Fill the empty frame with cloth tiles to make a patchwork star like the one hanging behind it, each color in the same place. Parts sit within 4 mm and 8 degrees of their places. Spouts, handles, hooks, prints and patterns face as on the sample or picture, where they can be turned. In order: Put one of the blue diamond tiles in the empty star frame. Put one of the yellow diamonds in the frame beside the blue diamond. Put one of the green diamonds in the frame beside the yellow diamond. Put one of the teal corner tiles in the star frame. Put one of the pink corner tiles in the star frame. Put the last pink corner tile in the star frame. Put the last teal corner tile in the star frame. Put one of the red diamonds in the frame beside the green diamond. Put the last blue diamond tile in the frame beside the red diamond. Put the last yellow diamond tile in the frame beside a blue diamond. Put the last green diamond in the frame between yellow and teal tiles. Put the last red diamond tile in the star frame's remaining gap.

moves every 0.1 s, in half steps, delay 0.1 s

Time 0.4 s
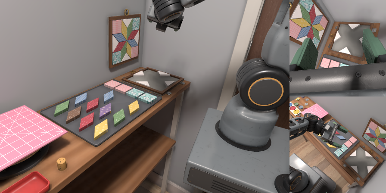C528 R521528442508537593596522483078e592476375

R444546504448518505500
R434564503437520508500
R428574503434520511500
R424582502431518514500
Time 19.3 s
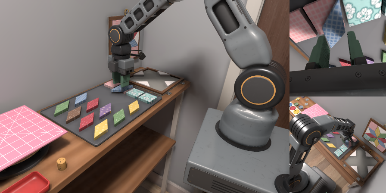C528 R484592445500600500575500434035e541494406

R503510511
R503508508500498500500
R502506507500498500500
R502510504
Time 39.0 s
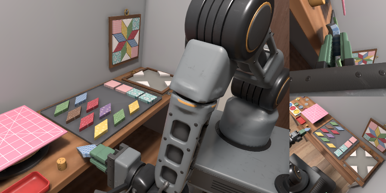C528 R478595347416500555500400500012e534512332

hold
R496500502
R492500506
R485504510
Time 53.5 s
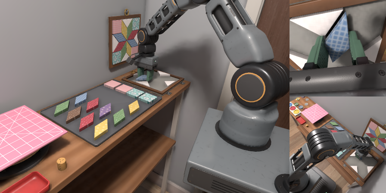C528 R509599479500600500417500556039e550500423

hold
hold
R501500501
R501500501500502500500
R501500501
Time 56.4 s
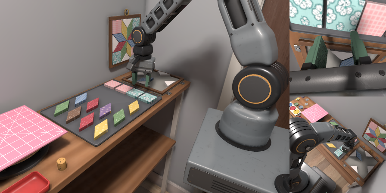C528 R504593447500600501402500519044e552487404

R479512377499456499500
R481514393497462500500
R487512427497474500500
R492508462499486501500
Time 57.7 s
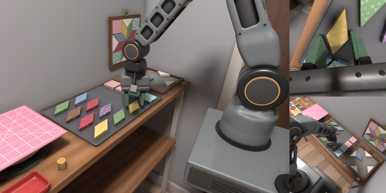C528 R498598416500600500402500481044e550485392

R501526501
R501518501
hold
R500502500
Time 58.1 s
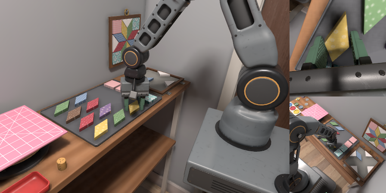C528 R498603416500600500402500481044e547487394

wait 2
R500502500499498499493
hold
R500502500501500499500
hold
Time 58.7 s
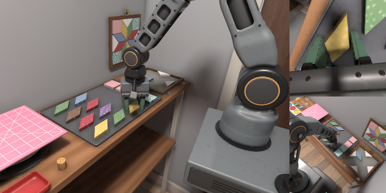C528 R498603416500600500402500481044e546487394

hold
hold
hold
R500502500499500499497
hold
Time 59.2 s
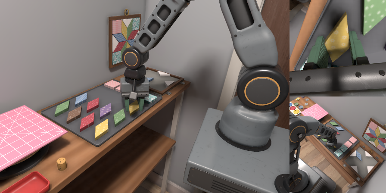C528 R498603416500600501402500481039e546487394

R500502500500500500500
hold
hold
R500496500
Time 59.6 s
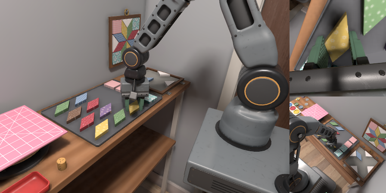C528 R498603416500600500402500481039e546487394

R500490500
R500478500
R500470500
R500466506500496500500
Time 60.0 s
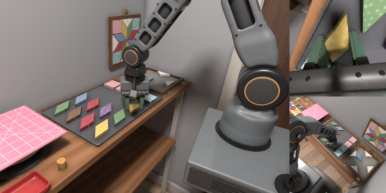C528 R498601416500600500402500481039e548486393

R502466513500492500500
R503470528500482500500
R505478547499472499500
R506488566499460499500
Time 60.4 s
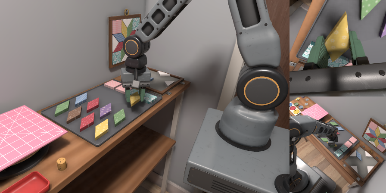C528 R499594419500600500403500474039e552484393

R509496580499448501500
R510500590499442501500
R510502596500440500500
R509502597500438500500
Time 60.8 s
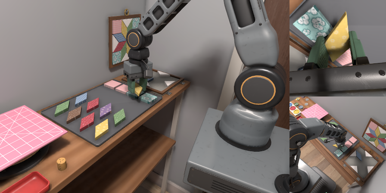C528 R501592436500600500418499442039e552486399

R511500596500438500500
R512500597500438500500
R512502597500438500500
R510502596500440500500
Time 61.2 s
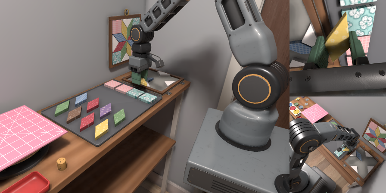C528 R503592457500600500452500412039e551491410

R509502595501440501500
R509504592501442501500
R509504583500446500500
R508504566500458500500
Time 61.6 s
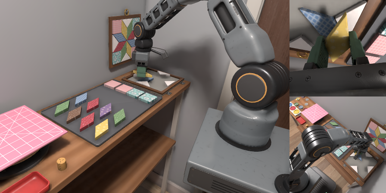C528 R505593477500600500494500400039e550498420

R507504548500470500500
R503502528500482500500
R499502513500490500500
R499500504
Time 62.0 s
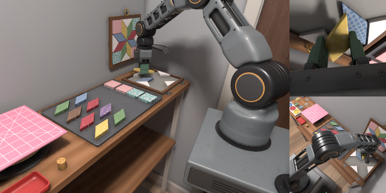C528 R507593488500600500518499402039e549504427

R500500500501500501500
hold
R500500500
R500502500
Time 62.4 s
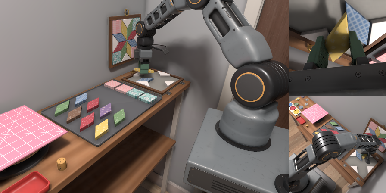C528 R507593489500600500520500402039e549504427

R500506500
R500510500
R500514500
R500518500
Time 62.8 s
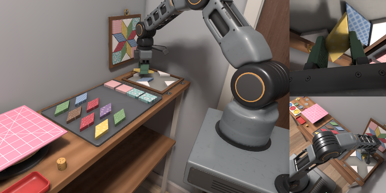C528 R507595489500600500520500402039e549504427

R500518500
R500516500
R500512500
R500508500
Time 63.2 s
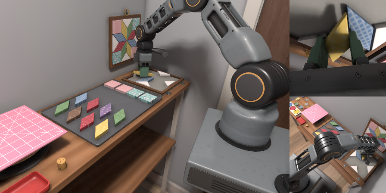C528 R507598489500600500520500402039e548506428

hold
hold
hold
R501500499
hold
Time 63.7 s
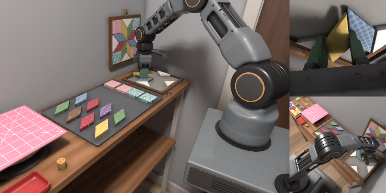C528 R507599489500600500520500402039e548506428

R501500499
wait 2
R500500500500500500540
R500500500500500500540
R500500500500500500540
R500500500500500500540
R500500500500500500540
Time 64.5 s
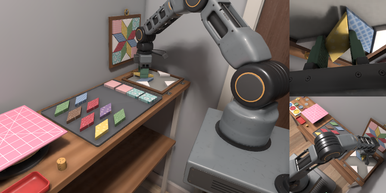C528 R507599488500600500520500402042e548506428

R500500500500500500536
hold
hold
hold
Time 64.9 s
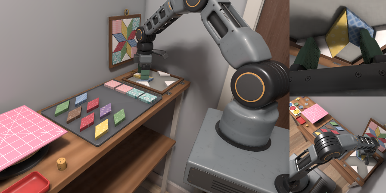C528 R507599488500600500520500402078e548506428

hold
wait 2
R501496499500502500477
R501490493500504500500
R504480465500516500500
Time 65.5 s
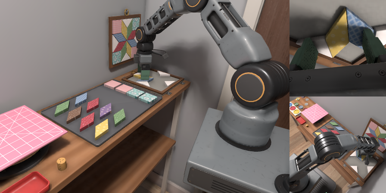C528 R507599488500600500519500402083e548506428

R506474433500530500500
R508474399500542500500
R510478380499552499500
R513488368500558497500
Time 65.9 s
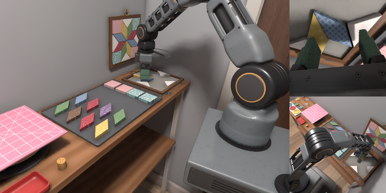C528 R508594475499600501499501400066e551497420

R513498368501558499500
R511508372500554500500
R512514384499550499500
R508514416499536499500
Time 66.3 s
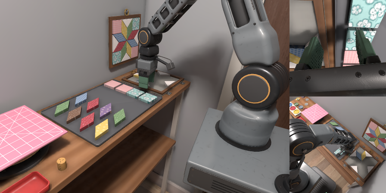C528 R510594448500600501459501409060e555486404

R505510452500522500500
R501506482
hold
R500500500497500500500
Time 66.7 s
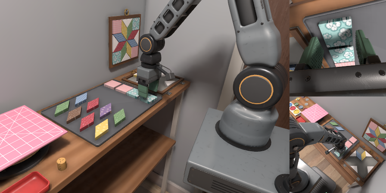C528 R512596435500600501443501418060e556484399

hold
hold
R497508503
R496516504
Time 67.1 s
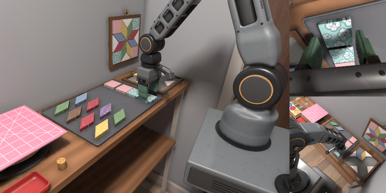C528 R512596435500600500443500418060e556484399

R496522504
R497524503
R499520501
R500514500
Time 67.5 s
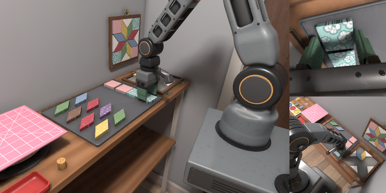C528 R511600436500600500443500418060e553486402

R500506500
hold
hold
hold
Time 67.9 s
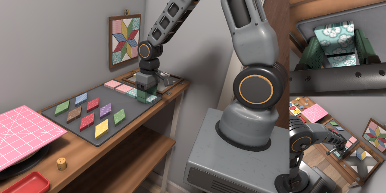C528 R511602436500600500443500418060e552487402

R500500500500500500496
hold
hold
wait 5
R500496500
